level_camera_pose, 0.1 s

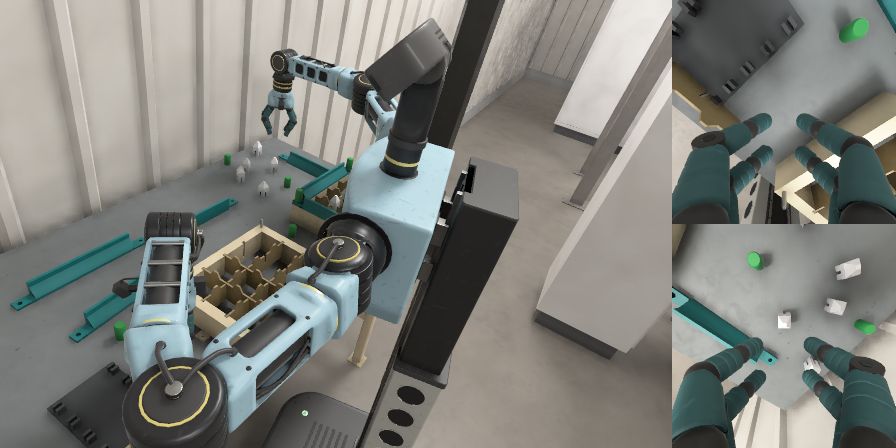R -89 608 1353, 0 100 0, -99 0 -11, 38, tips 19 -27 131, 19 27 131, -19 27 131, -19 -27 131. L -176 651 526, 0 100 0, -28 0 96, 22, tips 19 19 131, 19 -19 131, -19 -19 131, -19 19 131. Base. Camera 760, 10 57 81, 99 -17 0
R478652588500600500401500489038t500500500i500500500m500500500r500500500 L456663382500600500472500596022t500500500i500500500m500500500r500500500 B500500500

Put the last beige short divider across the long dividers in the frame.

L454663366500600500446500584023
